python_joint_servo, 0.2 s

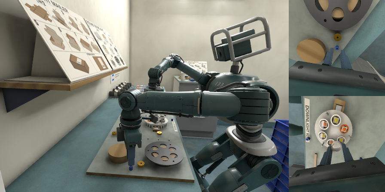R joints 121 15 -115 92 -60 75 -50, 447 -31 98, 0 -1 -100, 89 45 0, 32. L joints 112 55 -116 79 -77 85 -141, 519 388 56, 0 1 -100, -31 95 1, 23. Torso joints 251. Base. Camera 455 828 392, 5 -97 -25, -100 -6 3
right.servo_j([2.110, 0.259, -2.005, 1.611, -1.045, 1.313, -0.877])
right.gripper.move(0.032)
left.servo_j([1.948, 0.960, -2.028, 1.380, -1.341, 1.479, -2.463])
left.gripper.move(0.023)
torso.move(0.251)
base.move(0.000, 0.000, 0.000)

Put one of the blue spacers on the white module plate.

right.servo_j([2.071, 0.149, -1.977, 1.485, -1.040, 1.328, -0.914])
right.gripper.move(0.027)
left.servo_j([1.947, 0.960, -2.028, 1.380, -1.341, 1.477, -2.464])
torso.move(0.252)
